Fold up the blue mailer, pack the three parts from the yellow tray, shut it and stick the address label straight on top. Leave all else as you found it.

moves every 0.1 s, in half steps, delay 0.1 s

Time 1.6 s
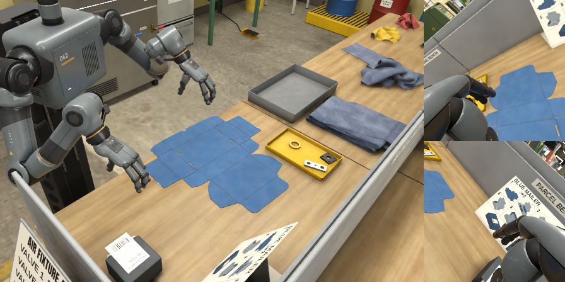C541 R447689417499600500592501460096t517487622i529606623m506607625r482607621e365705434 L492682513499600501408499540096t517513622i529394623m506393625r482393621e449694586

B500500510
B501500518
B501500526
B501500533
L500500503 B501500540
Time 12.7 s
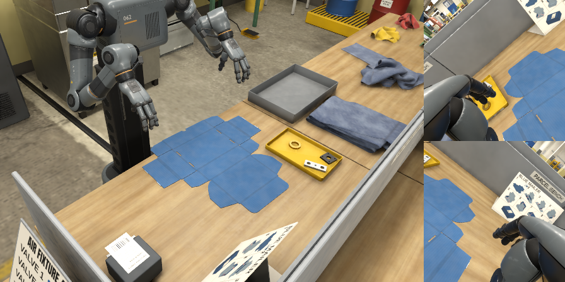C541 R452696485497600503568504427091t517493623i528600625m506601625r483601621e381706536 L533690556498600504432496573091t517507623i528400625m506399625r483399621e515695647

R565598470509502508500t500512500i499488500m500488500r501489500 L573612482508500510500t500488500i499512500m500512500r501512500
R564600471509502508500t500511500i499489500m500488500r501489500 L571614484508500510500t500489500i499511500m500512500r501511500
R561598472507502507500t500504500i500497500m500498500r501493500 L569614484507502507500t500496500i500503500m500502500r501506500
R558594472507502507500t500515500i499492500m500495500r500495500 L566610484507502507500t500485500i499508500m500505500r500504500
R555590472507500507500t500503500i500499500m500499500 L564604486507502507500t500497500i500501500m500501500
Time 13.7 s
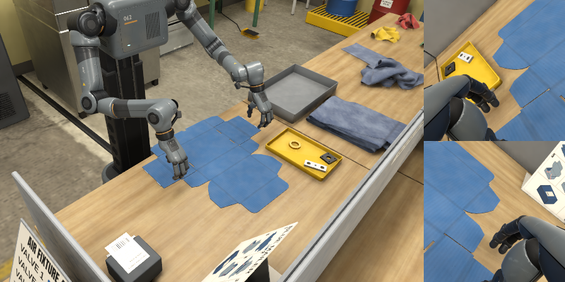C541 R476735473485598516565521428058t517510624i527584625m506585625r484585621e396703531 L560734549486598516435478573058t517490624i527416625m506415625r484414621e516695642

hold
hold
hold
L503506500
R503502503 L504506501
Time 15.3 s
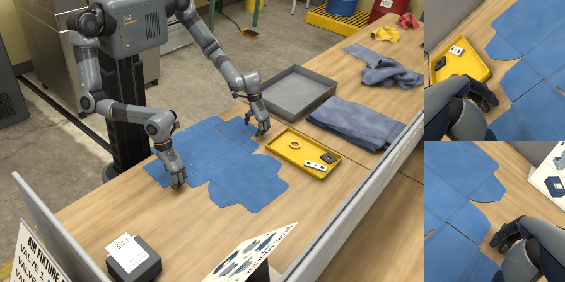C541 R474748472486598515566520427059t517509624i527584625m506585625r484585621e393705534 L558747550486598516435479573060t517491624i527416625m506415625r484415621e512697643

R492516515 L491514516
R484516523i500502500 L481510526500498500500
R476514532503498503500i500499500 L473508535
R477514531 L475508534501498501500
R485514519i500495500 L487508520
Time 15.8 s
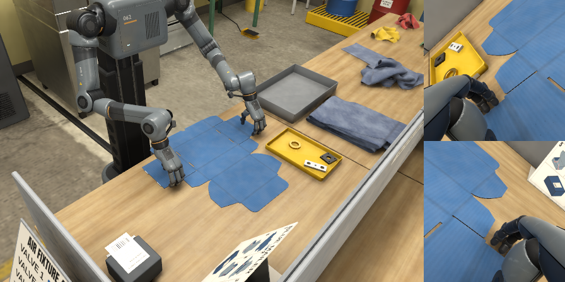C541 R471748477488598514566518427062t517509624i527588624m506585625r484585621e388707538 L553748555487598514433481572060t517491624i527414625m506415625r484415621e508699650

hold
Ri500495500 L501508501503500503500i500502500
hold
R500498503t500504500i499493501m500495501r500495500 L500494503t500496500i500505500m500505500r500505500
R503470500 L499470504t500490500i499510500m500510500r501510500
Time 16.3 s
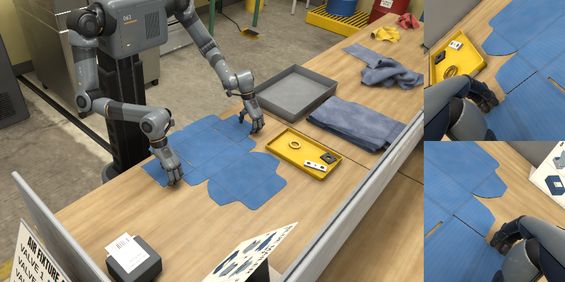C541 R470747477487598515566520428055t517510624i527581625m506583625r484583621e388707538 L553747556486598515433480572055t517489624i527418625m506418625r484417621e508699650

R508452491t500504500m500495500r500495500 L496456504500500500500t500489500i499511500m500511500r501511500e511492502
R512462487503502500500i500499500m500499500 L485470508497500497500t500494500i500503500m500502500r500506500
R515482484506508500500t500509499i500495499m500497499 L461492516491500492500t500501500i500501500m500501500r500501500
R517492478510518498500t500499500i500500499m500499500 L428502523482500484500t500498500i500502500m500502500r500501500
R517496475515526495500t499500500i500501500 L398504532476500478500t500491498i499507499m500505499
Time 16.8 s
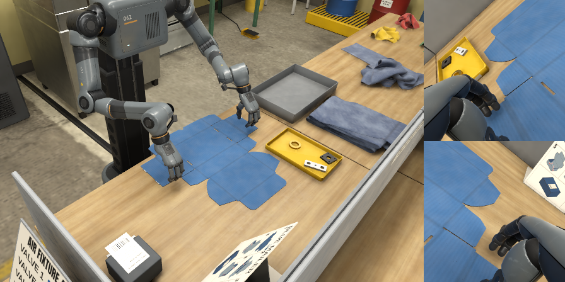C541 R473740473488597520561523424044t517517623i526576624m506578625r485579621e393705534 L544741559493599508432489573041t517482624i526425625m506425625r485425621e503700659

R517496472518532492500t500498500 L379504538470498473500t500499500i500502500m500502500
R516496471521538492500 L372504537467498470500t500501500r500501500
R514498472524542492500 L371504535466500469500
R514500472524544492500e525486482 L380506528467500470500e356480564
R512502475524544492500e509484473 L393506522469500472500e366472546
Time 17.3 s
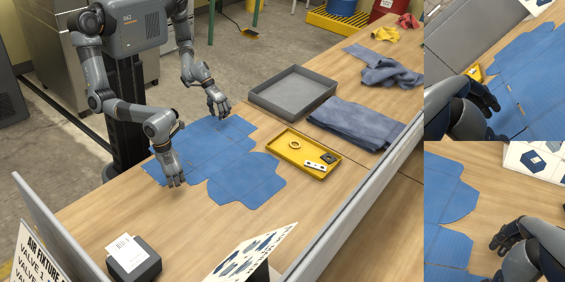C541 R478739466507591541534537413048t517515623i526579625m506579625r485579621e404702531 L512741567520596480434529569037t517480624i526427625m506427625r485427621e469699682

R510502474524544492500e509486476 L400508518472500474500t500499500e405468536
R510502474524546492500 L406512512473502476500e470474530
R514502475528550490500e513486482 L410514507472502474500e519486520
R514502475529554489500e508486480 L421514501470502473500
R510502474529556489500e512486484 L433512493471502476500
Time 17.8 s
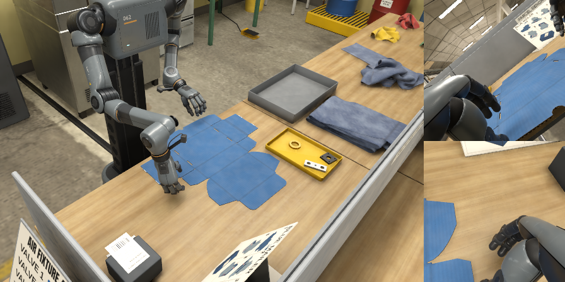C541 R482739460537577553499557418048t517515623i526579625m506579625r485579621e408698525 L488742568543579457445561558036t517479624i526427625m506427625r485427621e462694690

R509504476531556490500e506488484 L447518484472502477500
R509504478531556490500e503488484 L458528475473502476500
R510504477529556489500 L467542470473502476500
R513502480531554487500 L473552470473500476500
R513504480532554489500e501490487 L487542475482500484500
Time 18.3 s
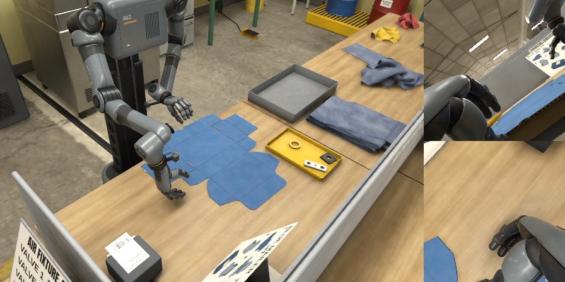C541 R485739453570556544470579447048t517515623i526579625m506579625r485579621e412695524 L477749561558554439463584539036t517479624i526427625m506427625r485427621e466703676

R512504478531554490500e499490486 L505518477493502493500
R510502477528552490500e499492489 L520506475
R513502482528550490500e499492489 L533502470
R513502482524542492500e502492491 L538502467
R512502484518534495500 L534502469
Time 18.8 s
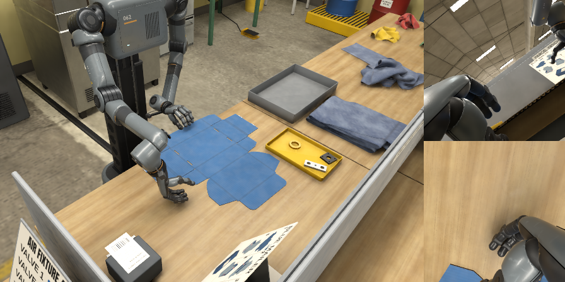C541 R489739446590540519462592487048t517515623i526579625m506579625r485579621e413693521 L483751553560550437466587536036t517479624i526427625m506427625r485427621e469706668

R508500491511520497500 L522502479
hold
L501502501
hold
R501502501 L501502501
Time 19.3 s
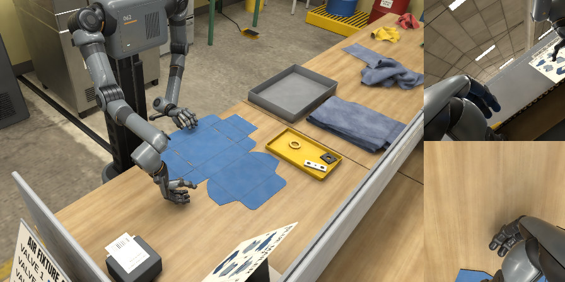C541 R490738444592538512463593495048t517515623i526579625m506579625r485579621e414693521 L485751550559550437466587537036t517479624i526427625m506427625r485427621e470707666

hold
hold
L500500503
hold
hold
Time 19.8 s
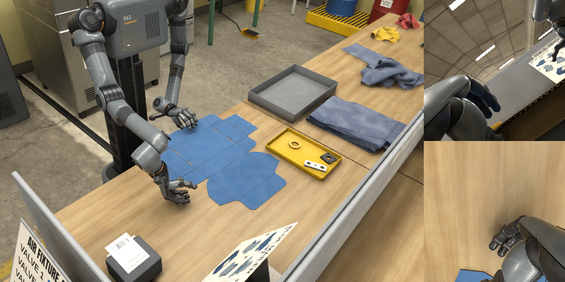C541 R490739444592538512463593495048t517515623i526579625m506579625r485579621e414693521 L485751550559550437466587536036t517479624i526427625m506427625r485427621e470707666

hold
L501502501t500496500i500504500m500504500r500504500
L500500503t500495500i500505500m500505500r500505500
Li499505500m500505500r500505500
L500498503t500501500i499505500m500505500r500505500
L500498503i499505500m500505500r500505500
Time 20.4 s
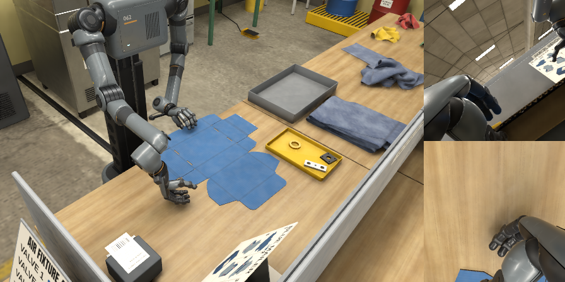C541 R490739444592538512463593495048t517515623i526579625m506579625r485579621e414693521 L485750551559550437466587537026t517476624i525434625m506434625r486434621e470707667

L499500504500498500500i499506500m500505500r500505500
L499500504i499506500m500505500r500505500
Li499506500m500505500r500505500
L500498503i499506500m500505500r500505500
L499498504i499506500m500505500r500506500
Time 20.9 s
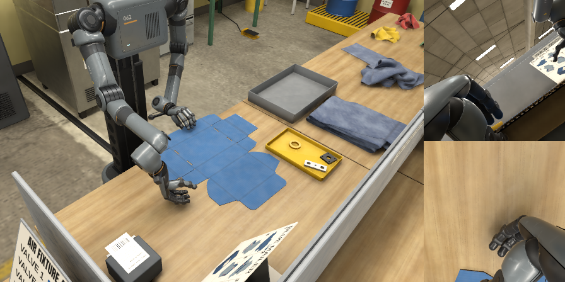C541 R490739444592538512463593495048t517515623i526579625m506579625r485579621e414693521 L485750551560550438466587536019t517478624i524443625m506441625r486441621e469707667

L499498504i499506500m500506500r500506500
L500498503i500505500m500506500r501506500
L500498503t500496500i500502499m500501500r501506500
L502498504t500489498i500505497m500500498r500505500
L502496504t501479495i499509495m500503497
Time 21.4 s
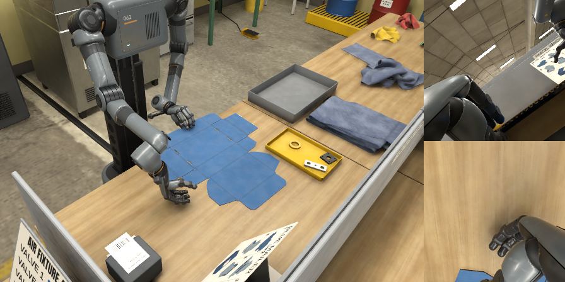C541 R490739444592538512463593495048t517515623i526579625m506579625r485579621e414693521 L484749552560550438466587536010t517474623i524450624m506446624r487450621e469706668

L501494501499498501500t503473491i499513494m500506497
L503488500502498507500t503477491i499514493m500506497r500505497
L506482497506500517500t503478492i499517493m500506498r501508496
L508474497510500525500i499518493m500506498
L513468495511500532500r500506497e460490523
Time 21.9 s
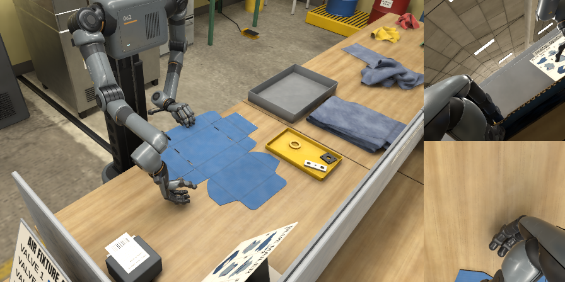C541 R490739444592538513463593495048t517515623i526579625m506579625r485579621e414693521 L485744551555558440456581539000t517467622i524452624m506450623r487451621e467705672

L512462492513502533500t503477491
L512458492514504535500t503476491i499514493
L514454494514506535500
L515446492514508532500
L518432489516512530500e424492480
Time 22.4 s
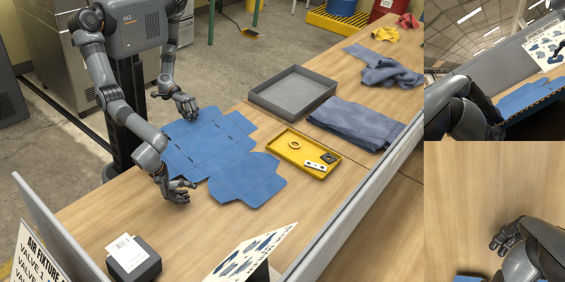C541 R490739444592538513463593495048t517515623i526579625m506579625r485579621e414693521 L488732549531579447437559551000t517468622i523453624m506451623r487451621e453701676

L521420489514516529500e467506470
L519414488515518528500e526524462
L516416488518520527500i499516492r500503499e565536449
L514424488517520526500
L508440491514518521500
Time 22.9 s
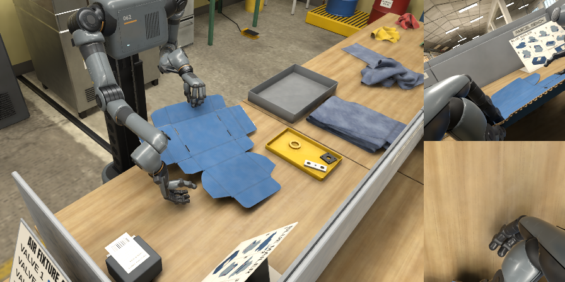C541 R490739444592538512463593495048t517515623i526579625m506579625r485579621e414692521 L491710545504590456435536567000t517467622i524453624m506451623r487452620e459706667

L503464494
L501490499504504504500
hold
hold
R504496514500502494500t500503500i500497500m500497500r500497500e482510502
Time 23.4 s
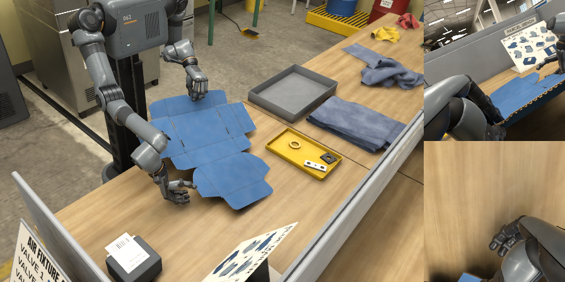C541 R490739444592538512463593495048t517515623i526579625m506579625r485579621e414692521 L492705544499591459438531572000t517467622i524453624m506451623r487452620e463708662

R504492525501502490500t500505500i500495500m500495500r500495500e469520510
R507492528501500490500t500505500i500495500m500495500r500495500e475518510
R515494528501498493500t500504500i499495500m500494500r500495500e482512505 L500502503
R530502533t500504500i499494500m500494500r500495500e487506499
R541504535501498499500i499494500m500494500r500495500e497500500
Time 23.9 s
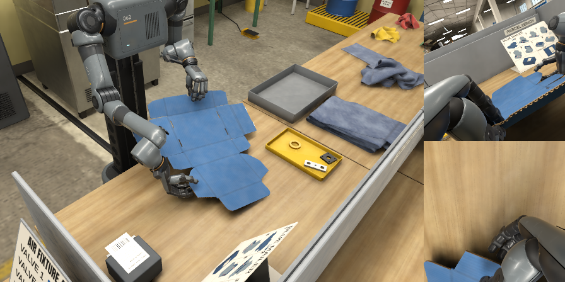C541 R494737451594531512469595496034t517521623i526571625m506571625r485572621e409697524 L491705544499591459438531572000t517467622i523453624m506451623r487451621e463708662

R547506537500496500500t500504500i499494500m500494500r500495500e501496496
R546508536500496500500t500504500i499494500m500494500r500495500e503496494
R534508525500496500500t500504500i499494500m500494500r500494500
R521504516t500504500i499494500m500494500r500494500
Rt500504500i499494500m500494500r501494500 Lm500505497
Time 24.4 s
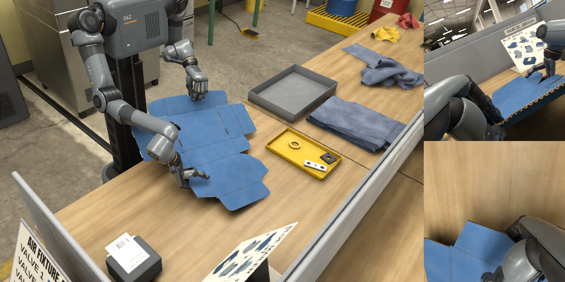C541 R504738459594531515469595495017t517527624i525561625m506560625r486563621e411696525 L492705544499591459438531572000t517467622i523453624m506451623r487451621e463708662

R503500503t500504500i499494500m500494500r501494500
Rt500505500i499493499m500494499r501494500
Rt500505500i500498499m500494499r501494500
Rt500505500m500495499r501494500
Rt500505500m500500499
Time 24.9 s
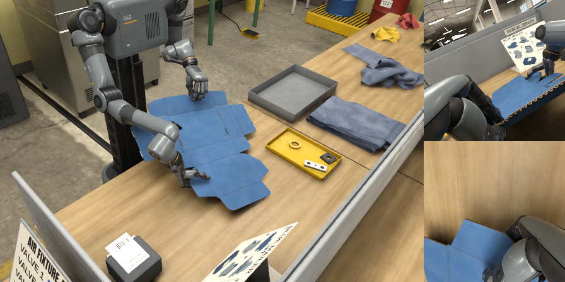C541 R504738459594531515469595495005t517533624i524556624m506554625r487554621e411696525 L492705544499591459438531572000t517467622i523453624m506451623r487451621e463708662

R504502501499500499500t500505500m500501500 L501506501502500504500
R504502501497500497500t500505500 L500510500
R508502500494498492500t500505500i500501500 L500524497503500503500
R514502496489498485500t500502499r500498499 L498540496506500503500
R520502496486498479500t501511496i500494498m500496498r500496498e484506499 L497554492507502504500
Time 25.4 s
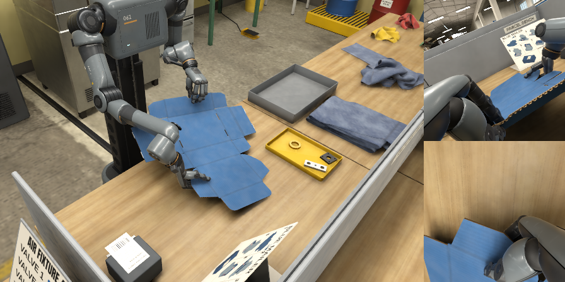C541 R505738458595526515476596490001t517539624i524557624m506555625r487553622e410697526 L491710544498592461437529572000t517467622i523453624m506451622r487452621e462708663

R521504498485496475500t502521491i499488495m500492496r500494498e477506495 L495564490509502505500
R520504499483494474500t503527487i499484494m500490495r501494497e480506498 L494566489509502505500e509506484
R518502501483496474500i499486494 L494562486510502504500e516506482
R513500501483496477500i499486494r501494497 L496552486509502505500e516506479
R509500505485494478500 L498544487506502505500e522506479
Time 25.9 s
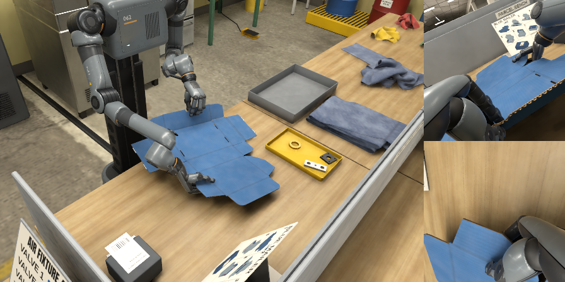C541 R510737456598505518500596473000t517541623i524555624m506554624r487552621e407698526 L489726541494595469437520575000t517468622i523453624m506452622r487452620e465709662

R505500507486494479500 L499538486506502505500e522508476
R502500507486492479500t503525488 L501534484506502505500e514508472
R500498508488490481500 L502530483506502505500
R500496508488490481500 L503528481506502505500
R500496508486490482500 L506526481506502505500
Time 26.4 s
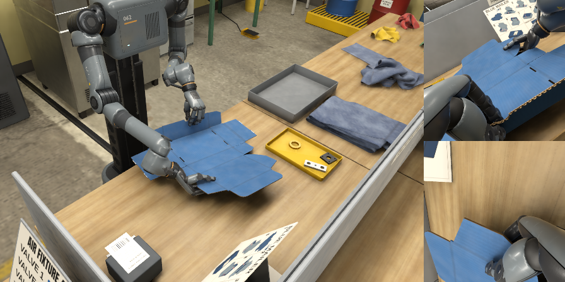C541 R510735457596492526518591462000t517541623i524555624m506554624r487552621e406699526 L489734537490596475438513577000t517468622i523454623m506453622r487453620e469710657

R500496508488490484500 L506524484504502504500i499515492r500501500
R500496508489492488500 L505518486502502504500e514504475
R499498510492494490500 L505514488502502504500e522502479
R499502510495494493500 L504508493t504476491e515502484
hold
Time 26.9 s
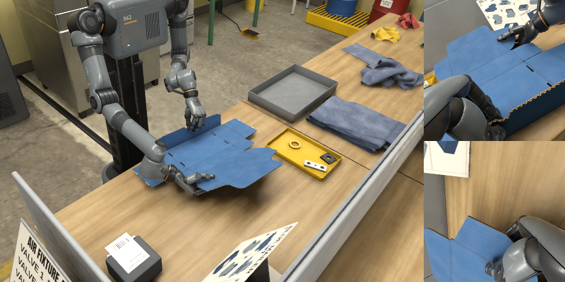C541 R510734457593484532530585456000t517541623i524556624m506554624r487551621e406698526 L489739534487597479439508578000t517467622i523454623m506453621r487453620e473710653

hold
hold
R492488515480484501500 L501506501491500495500
R484472521459468498500 L500510503485500489500
R479464527449462497500 L499512504484500488500
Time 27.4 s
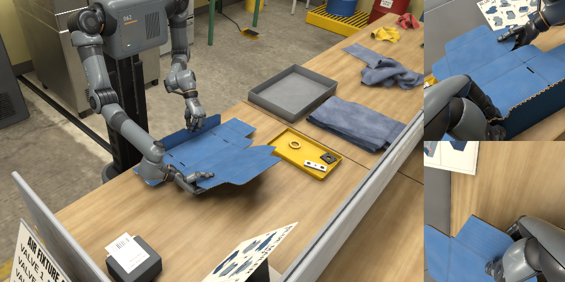C541 R508731459589488543536577447000t518541623i524556624m506554625r487551621e405698525 L489739535490596474439515578000t517467622i523453623m506453621r487453620e472710656

R476466532446462497500 L499514504487500491500
R474468538445466496500 L499516504490500493500
R471472541443470491500t502524489i499485494m500490495 L499518504491500495500i499517491
R465476547443474489500 L499520504490500493500
R460480550443478486500 L497520506487500491500
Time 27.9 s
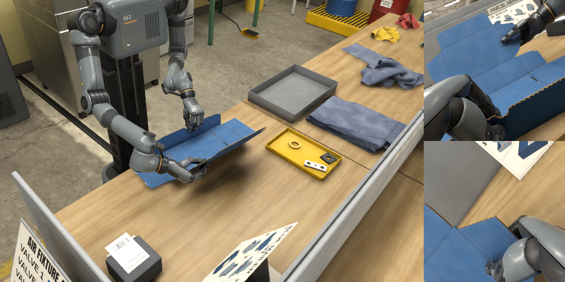C541 R500722468574512566557541428000t518541623i524555624m506555625r487553622e395701526 L488739535498593464441527576000t517466622i523453624m506452621r487453620e468709661

R453486557443482483500 L496520510479500484500t503476491i499514493m500503499r500503499
R446492562444484479500 L493520510476500481500
R438506568448488477500 L495520509482500487500e450492511
R433522571452494475500 L500520503488500492500e476496503
R430546571458498475500t503526487m500491495r501494497
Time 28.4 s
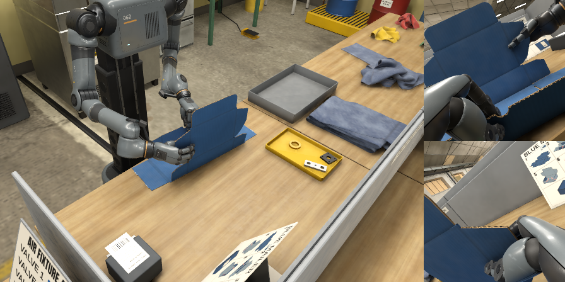C541 R486717485573529562567488427000t518541623i524554624m506555625r487554622e380708543 L487740538509586449445547570000t517465622i524452624m506451622r487452621e458706667

R430566569462500479500 L505516494
R442572550472502486500e456504563 Le501504490
R464562524485502492500e463496526
R501524490502498504500e482494478 L512506492506498505500r500506497e524506489
R531488460519498517500 L513502495512498511500
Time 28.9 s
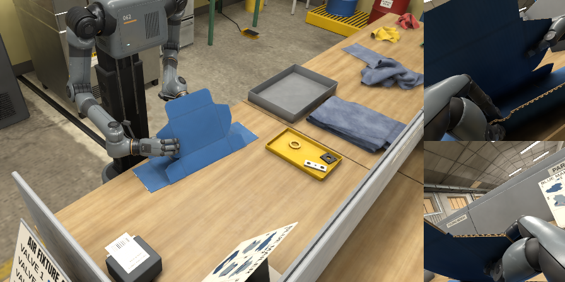C541 R475725496577531555563464432000t519539623i524552623m506555625r487558623e371709556 L487741536508586450445546570000t517466622i524453624m506451622r487451622e461707666

R555472436531498525500r501492496 L514502494521500516500
R566472425538498529500 L516502488527500521500
R569490427543502530500i499488494r500495498 L519504482534500528500t504475490i499513494
R564508439541504532500i499487494r500497499 L520508481540500533500
R557518446543506533500 L524512479547500537500
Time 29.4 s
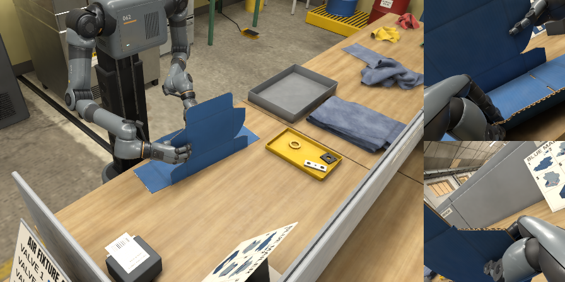C541 R489717479571527565568502426000t519540623i524554623m506554625r487554621e381704533 L489740534490596473439515578000t517467623i523453624m506451622r487451621e476710656

R554524452543506533500 L524518476552500541500e562502387
R552526458540506531500 L524524476552500541500e570492388
R547524467532506527500i499485493 L523526480547500537500e563484401
R532518486519504517500 L514526491529498524500i499513493r500503498e535486437
L506522503513498509500
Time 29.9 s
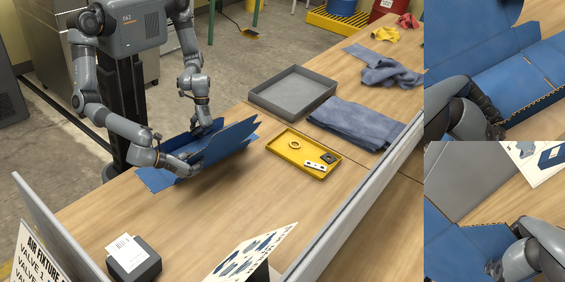C541 R500720467569521569560538429000t519541623i524554624m506554624r487554621e392697520 L494741529462592510442468575000t517468623i523454623m506453622r487453620e491707633

R503506508 L500520508
R503506508500500503500
hold
R507510504503500503500t501520491i499488495m500494497r500499500 L504522504
R513514495509500508500t500507498i500496499m500498499 L508526500507498507500e506496481
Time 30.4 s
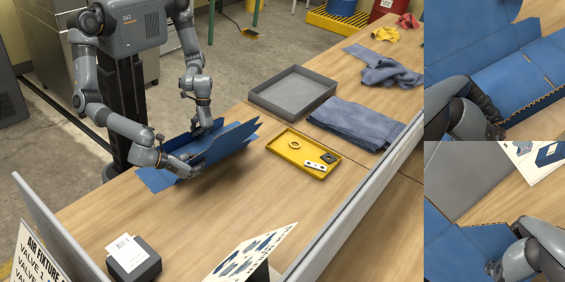C541 R500720468569521569559539429000t519540623i524554624m506554625r487554621e393697520 L493741529461592511442467574000t517468623i523454623m506452622r487452620e492707632

R521520489515500516500t500499500i500501500m500501500r500501500 L513528495515500511500e521488468
R525522485518500519500t500499500i500501500m500501500 L517532491518500513500e529484462
R523522486516500518500t500499500i500502500m500502500r500502500 L518534489518498513500e521484459
R518518489512498514500t500498500i500502500m500502500r500503500 L515536492518498513500e512486460
R511512491506498511500t499494500i501506500m500507500r499507500 L513538495518500513500e515484462
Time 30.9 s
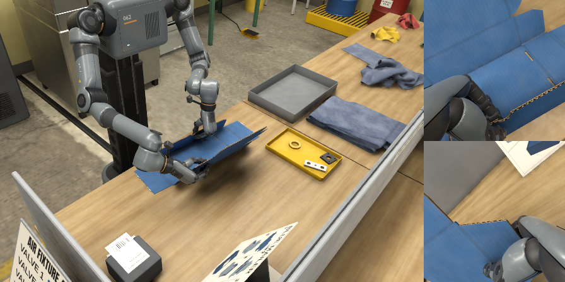C541 R504724464566520573553555436003t519538623i524557624m506557625r487557621e400691514 L496742526452585522446451569000t517468623i523455623m506453621r487453619e498703623

R508508491503498508500t499488500i501512500m500511500r499507499 L510538498517500510500e518482465
R507508490503498508500t498484501i502517501m500515500r499511499 L509538502516498509500e516484471
R501506490500498508500t499484501i501516501m500515500r499513500 L505532507
R492502488498498509500t499489500i501509500 L500522508
R473500476493498510500r499509500 L494510516491500492500
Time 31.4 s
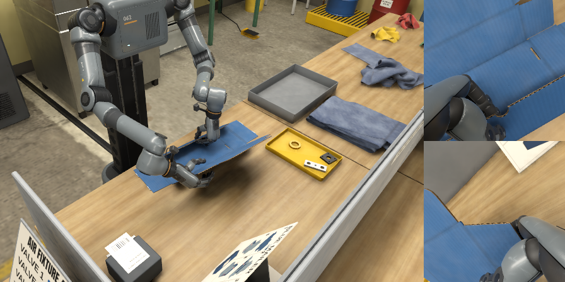C541 R503725461562525574550561438043t517518624i526577625m506577625r485574621e404687511 L498745525446579529450442564000t518467622i523453623m506453622r487453619e503700617

R456498460486498512500 L488504522482500484500e476522541
R445496450481496512500 L484498523476500481500t502476490e471526552
R445496450479494511500 L484494523476498481500
R451498458479490511500 L487498520479498484500
R460500469478484510500 L488506516484500488500
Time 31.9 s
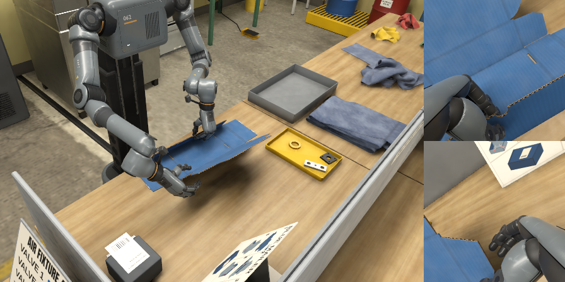C541 R490725449556542572548555431044t517516623i526577624m506577625r485578621e399682506 L495742528458590514443462573000t517466622i524452624m506452622r487452620e498705630

R466502475474476508500 L491508513487500491500
R468506482472468507500 L491510513488500492500
R467506486468458506500 L491512513490500491500
R467506492466450504500 L492512512491500492500
R467506495465446503500 L492514512491500492500
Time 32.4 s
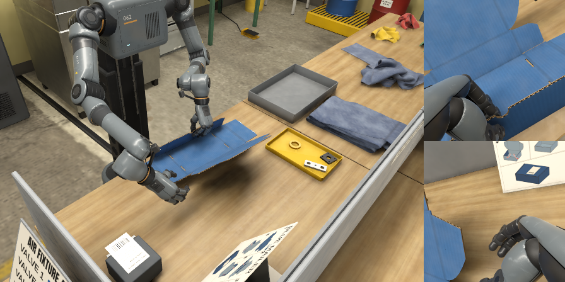C541 R479726444529564571567539437044t517516623i526577624m506577625r485578621e403674501 L493741530467594504440476577000t517466622i524452624m506452622r487453620e497706638

R472508499465446503500 L492514509491498495500
R473510503465444503500 L493514510493498496500
R475510504465444503500 L492514509494500495500
R473510506465442503500 L493516507494500495500t503477491i499515493m500504498
R475510507468442503500 L493516507494500495500
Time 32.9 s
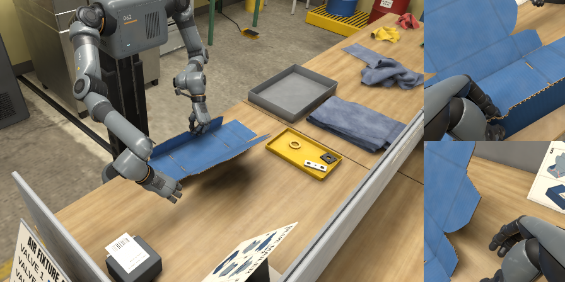C541 R471729443494585552592525469044t517516623i526577624m506577625r485578621e405670499 L492741532472596497439485578000t517466622i523453624m506452622r487453620e495707643

R475510510469442502500 L493516507496500496500
R475512510468442503500 L495516506494498497500
R472514510468442503500 L495516506494498497500
R474514511470444503500 L495516506496500496500
R472514510472446501500e457508499 L495516506496500496500
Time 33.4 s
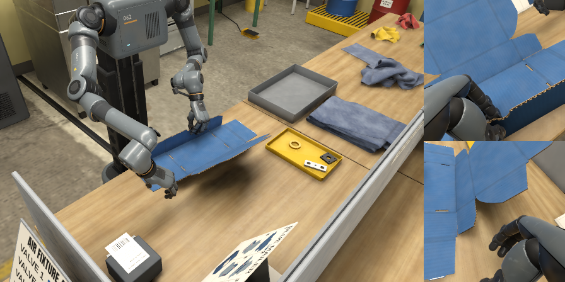C541 R462732444473595514596525514044t517516623i526577624m506577625r485578621e398673499 L491740533476597492439491578000t517467622i523453624m506452622r487453620e493707646

R474514511475450501500 L495516506496500496500
R475512507477458501500 L495516506496500496500
R480510504482468502500 L496516504496500496500
R490506502490482502500
hold
